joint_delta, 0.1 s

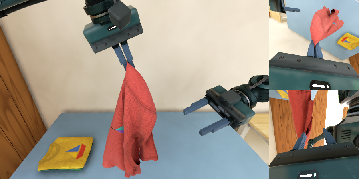R joints 90 69 -87 104 -22 72 -95, 387 -166 1204, -24 91 -35, -91 -33 -24, 58. L joints 124 26 -84 92 -67 86 83, 442 15 1341, 28 -31 -91, -13 92 -36, 3. Torso joints 485. Base. Head 0 28. Camera 121 0 1442, 88 0 -47, 0 -100 0

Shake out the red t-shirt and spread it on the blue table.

R471524503525549443511496 L500500500500500500501497 B500500500
